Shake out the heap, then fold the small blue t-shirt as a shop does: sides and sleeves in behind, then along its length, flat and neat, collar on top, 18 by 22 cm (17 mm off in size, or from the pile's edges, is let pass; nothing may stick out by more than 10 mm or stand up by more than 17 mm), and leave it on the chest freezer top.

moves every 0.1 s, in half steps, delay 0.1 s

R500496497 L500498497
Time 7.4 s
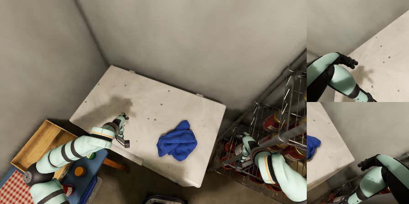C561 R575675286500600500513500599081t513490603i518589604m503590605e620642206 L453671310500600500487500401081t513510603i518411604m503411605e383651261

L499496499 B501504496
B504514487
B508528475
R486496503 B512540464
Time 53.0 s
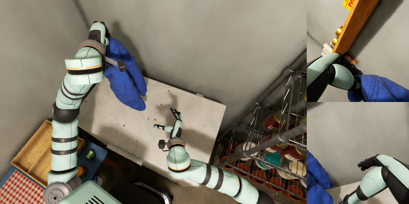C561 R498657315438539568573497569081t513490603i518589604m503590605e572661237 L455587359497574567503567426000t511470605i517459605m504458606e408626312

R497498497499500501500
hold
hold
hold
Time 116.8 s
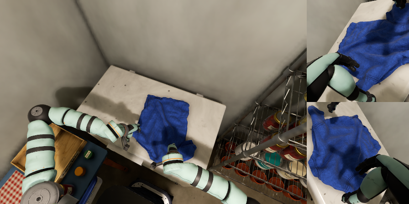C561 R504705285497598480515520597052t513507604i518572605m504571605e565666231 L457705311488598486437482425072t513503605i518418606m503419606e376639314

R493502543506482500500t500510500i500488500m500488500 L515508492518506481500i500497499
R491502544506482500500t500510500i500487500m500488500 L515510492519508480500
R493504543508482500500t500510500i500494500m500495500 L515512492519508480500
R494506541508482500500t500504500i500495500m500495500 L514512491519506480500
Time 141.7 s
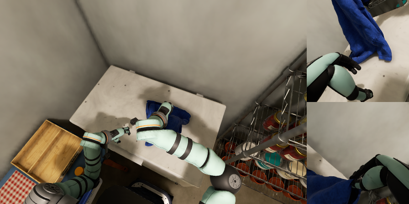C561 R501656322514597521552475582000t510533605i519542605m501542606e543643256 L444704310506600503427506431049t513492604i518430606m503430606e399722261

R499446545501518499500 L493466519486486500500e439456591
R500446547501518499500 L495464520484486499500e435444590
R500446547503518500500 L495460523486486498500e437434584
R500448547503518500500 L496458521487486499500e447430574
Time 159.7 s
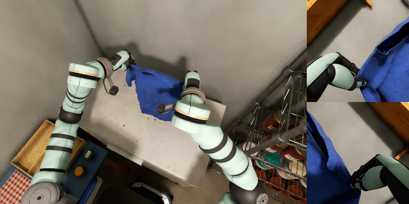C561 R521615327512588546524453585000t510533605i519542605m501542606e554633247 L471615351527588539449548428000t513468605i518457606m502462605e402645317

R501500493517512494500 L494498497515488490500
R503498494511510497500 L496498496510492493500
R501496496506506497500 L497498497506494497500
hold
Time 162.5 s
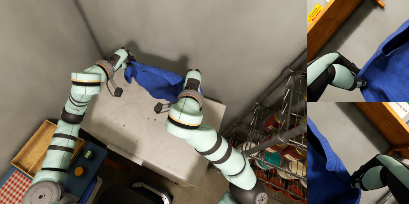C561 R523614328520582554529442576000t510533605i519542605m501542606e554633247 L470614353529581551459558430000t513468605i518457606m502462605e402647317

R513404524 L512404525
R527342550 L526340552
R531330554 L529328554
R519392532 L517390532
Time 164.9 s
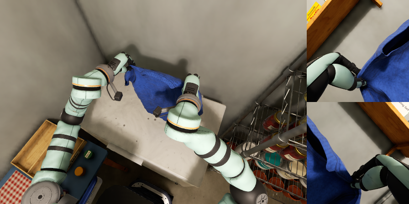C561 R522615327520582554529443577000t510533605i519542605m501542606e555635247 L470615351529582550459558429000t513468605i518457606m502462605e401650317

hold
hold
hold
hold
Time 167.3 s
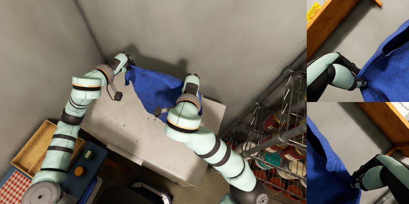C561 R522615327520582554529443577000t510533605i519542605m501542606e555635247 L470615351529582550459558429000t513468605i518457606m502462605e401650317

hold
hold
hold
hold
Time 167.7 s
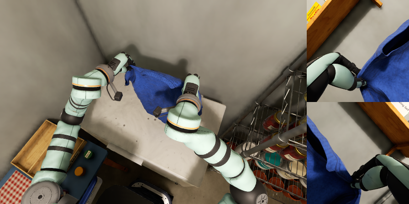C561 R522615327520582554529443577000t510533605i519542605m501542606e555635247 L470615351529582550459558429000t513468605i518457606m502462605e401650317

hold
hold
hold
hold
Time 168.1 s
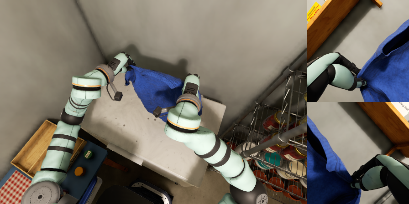C561 R522615327520582554529443577000t510533605i519542605m501542606e555635247 L470615351529582550459558429000t513468605i518457606m502462605e401650317

Le484490502
Le456464503
Le438442499
Le435432494
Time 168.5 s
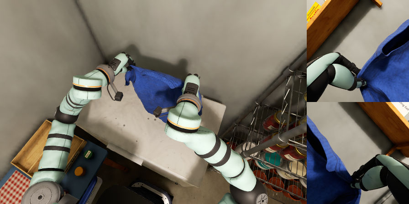C561 R522615327520582554529443577000t510533605i519542605m501542606e555635247 L470615352529582550459558429000t513468605i518457606m502462605e397646317

Le440428488
Le447430483
Le455432477
Le468440478
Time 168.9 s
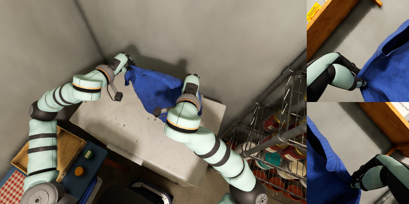C561 R522615327520582554529443577000t510533605i519542605m501542606e555635247 L470615351529582550459558430000t513468605i518457606m502462605e384630314

hold
hold
hold
hold
hold
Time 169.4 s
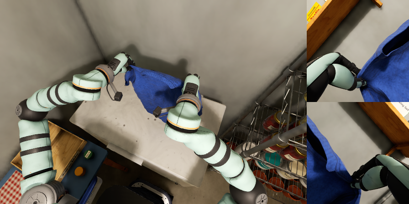C561 R522615327520582554529443577000t510533605i519542605m501542606e555635247 L470615351529582550459558429000t513468605i518457606m502462605e379623311

R509496505501500499500 L507498507
R519498515 L516498518501500499500
R529500527504500498500 L528500529504500498500
R538502538507500498500 L535502539506500497500
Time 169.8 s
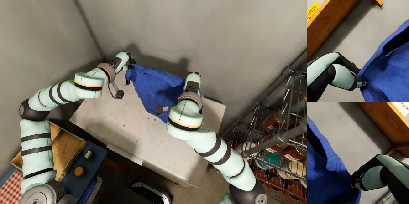C561 R524615329520582554529442577000t510533605i519542605m501542606e555635247 L472615354529581550459558430000t513468605i518457606m502462605e381623312

R541504541506500497500 L540502543507502496500
R540506543506500497500 L538502541
R537506543507500498500 L535504541506500497500
R534506540508500497500 L534506540507500496500
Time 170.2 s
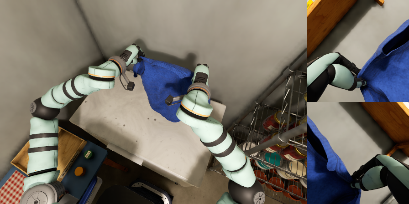C561 R532617339521580557528439574000t510533605i519542605m501542606e554638248 L480616364531579553460561432000t513468605i518457606m502462605e389626314

R534506540507500496500 L532506541507500496500e535508503
R532508541506500497500 L531508543507500496500
R531510543507500498500 L527508544507500496500
R528510546507500498500 L527510544506500497500
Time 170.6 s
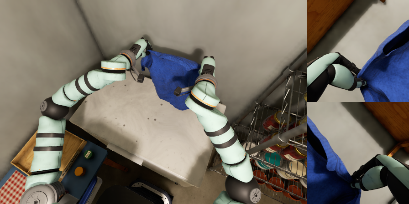C561 R539619349522577560527436572000t510533605i519542605m501542606e553639249 L487618374533576556461565434000t513468605i518457606m502462605e397628315

R525510546506500497500 L525510546506500497500
R524512545506500497500e478492518 L523510546504500496500
R524514545506500497500 L521514545504500496500
R525516543506500497500 L523516543506500497500
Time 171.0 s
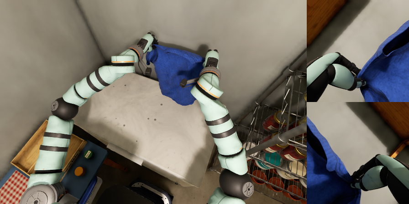C561 R545622360523574563526433569000t510533605i519542605m501542606e549638252 L493621385534574558463567436000t513468605i518457606m502462605e405631315

R524520542506500497500 L523518543506500497500
R523522543 L523520543506500497500
R524524545504500498500 L521522545506500497500
R524524542507500498500 L521522542
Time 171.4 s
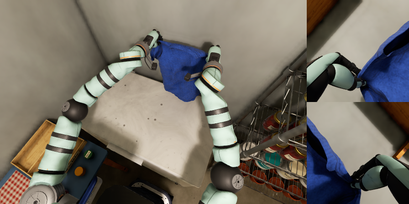C561 R550627371524572565525431568000t510533605i519542605m501542606e542637257 L498626395535571560464570438000t513468605i518457606m502462605e415633314

R517520532 L517518532504500498500
R510514518 L511512521
R506504503503502497500 L502504507
hold
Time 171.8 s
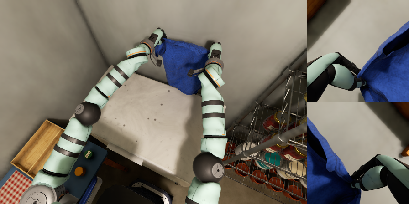C561 R554632380524570567525429566000t510533605i519542605m501542606e527632263 L502631404536570562464572440000t513468605i518457606m502462605e428632310

L497496492501500499500
hold
hold
hold
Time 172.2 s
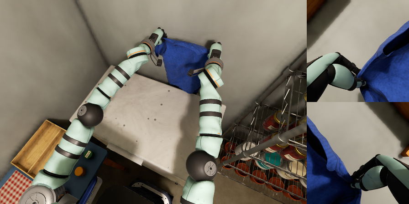C561 R554631380525569567524428565000t510533605i519542605m501542606e525632263 L502631405537569562465572440000t513468605i518457606m502462605e430632309

hold
hold
hold
hold
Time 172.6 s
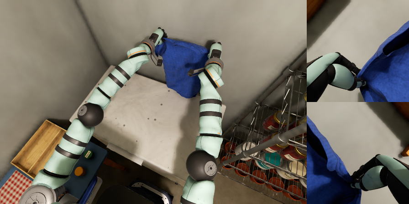C561 R554632380525569567524428565000t510533605i519542605m501542606e525632263 L502631405537569562465572440000t513468605i518457606m502462605e430632309

hold
hold
hold
R495510487499500501500 L493510487
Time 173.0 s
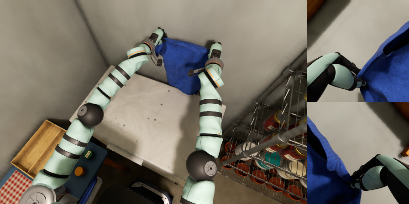C561 R554632380525569567524428565000t510533605i519542605m501542606e525632263 L502631405537569562465572440000t513468605i518457606m502462605e430632309

R491524480 L488526481499500501500
R488540472496500502500e571548474 L486542474496500502500
R486552465494500503500e564548470 L485550467494500503500
R482554461494498503500 L482554464494500503500
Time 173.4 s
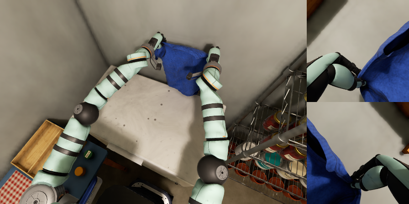C561 R553637377525571566525429566000t510533605i519542605m501542606e536639260 L501636402536570561465571439000t513468605i518457606m502462605e422637313

R480552460496498502500 L480552462494500503500e455532513
R480548460493500502500 L478550460494502503500
R479546458492500503500 L479548458493502504500
R477546457493500504500 L477546457493500504500
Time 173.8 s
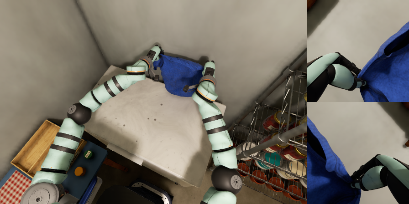C561 R550649369524574563526433569000t510533605i519542605m501542606e547649254 L497648394534573559463568437000t513468605i518457606m502462605e410645316

R479546455494500503500 L477544454493500504500
R477544454493500502500 L477544454493500504500
R476542453493500502500e520528475 L477544454493500504500
R476542453492498503500 L477544454492500503500
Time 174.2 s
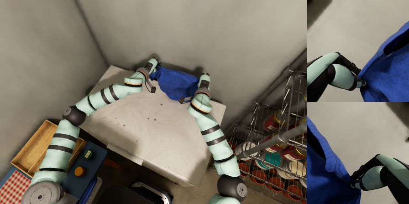C561 R545660360522577559528437572000t510533605i519542605m501542606e552658248 L493659385532577555461564434000t513468605i518457606m502462605e401652317

R477542454492500503500 L476544453492500503500e469518498
R476542455492500503500 L476544455493500504500
R479542455492500503500 L476544455493500504500
R479544455492500503500 L477544454493500504500
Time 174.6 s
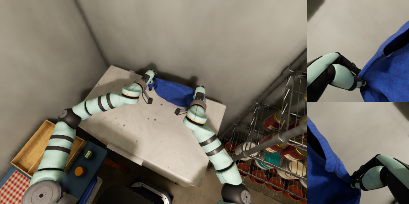C561 R540670350521581555529441576000t510533605i519542605m501542606e556664243 L488669375530580551460559430000t513468605i518457606m502462605e394656316

R477544454492500503500 L479542455493500504500
R477542454493500504500 L477542457492502506500
R476542455493500502500 L477544454492502506500
R476544455493500502500 L477544454493500504500
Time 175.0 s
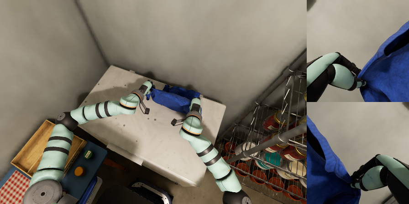C561 R536680341518584550530446579000t510533605i519542605m501542606e558672237 L484679366528584547458554428000t513468605i518457606m502462605e388662315

R477544454492500503500e506524479 L476544455493500504500e480516495
R479542455492500503500 L476542455492500506500
R479540455492500503500 L477542454490500505500
R476542455490500505500 L479542455490500505500
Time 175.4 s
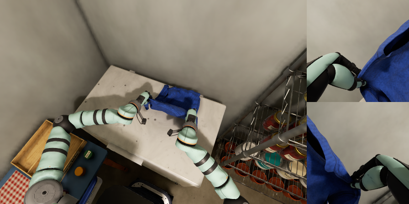C561 R531690331517587546531451582000t510533605i519542605m501542606e560678232 L479689356525587542456549425000t513468605i518457606m502462605e383666313

R476544455490500505500 L479544455492500506500
R479542455490500505500 L477544454492500506500
R479542455489500503500e501518479 L477542454492500506500
R479542455489500503500 L479540455492500506500
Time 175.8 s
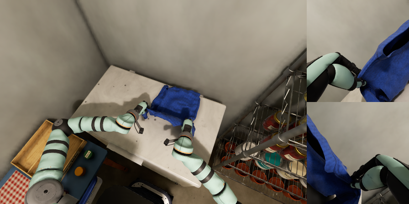C561 R526700321514591540533458585000t510533605i519542605m501542606e559684227 L474700346522590537454543422000t513468605i518457606m502462605e379671311

R477538454490500505500 L477538454490500505500e486512492
R476538453490500505500 L476538453489500506500
R476536453489500503500 L476536453489500506500
R474534451487500505500 L476534453490500507500
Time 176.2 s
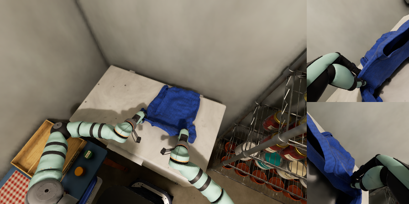C561 R521710311512594532534465588000t510533605i519542605m501542606e559689222 L470709336518594530453535419000t513468605i518457606m502462605e376675308

R476532450487500505500e497518480 L473532450489500509500
R474528448487500505500e497516480 L473528447487500507500
R473524447487500505500e494518480 L473524447487500507500
R473518444487500505500 L473518444487500507500
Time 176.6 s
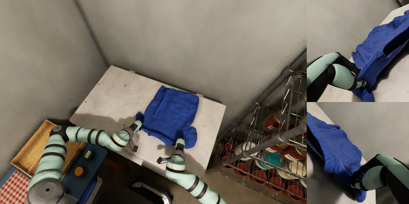C561 R516717300508597524534475590000t510533605i519542605m501542606e557694217 L464717325513597522451526417000t513468605i518457606m502462605e373679305

R473514444486500506500 L474512446489500506500
R477508454489500503500 L477508454492500506500
R483502468493500502500 L483504468493500504500e497498500
R491500483496500502500 L491500483494500503500e500494503
